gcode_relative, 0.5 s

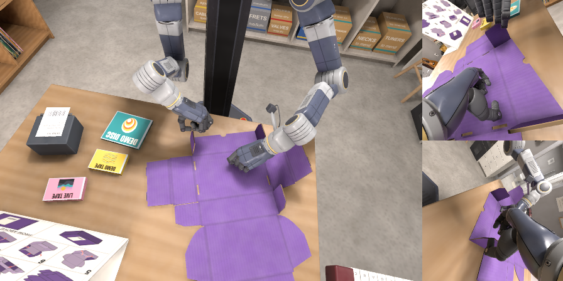R 374 -122 826, 32 5 -95, -5 100 4, 14, tips 17 26 106, 17 68 108, 6 43 74, -10 40 66, -22 39 59. L 449 38 758, -9 -3 -100, -27 96 0, 26, tips 16 -19 106, 16 -75 107, 6 -44 74, -10 -40 66, -21 -39 60. Base. Camera 786 -120 1475, -50 6 -86, 3 100 5

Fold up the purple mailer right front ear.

T1 G91 G1 X-21.6 Y-19.5 Z-2.6 A-1.4 B-6.2 C2.6 S4.8
T1 M100 (thumb) 0.5 4.4 0.0
T1 M100 (index) 0.8 -9.0 0.2
T2 G91 G1 X0.0 Y0.0 Z0.0 A0.0 B0.0 C0.0 S30.2
T2 M100 (index) 0.0 -1.3 0.2
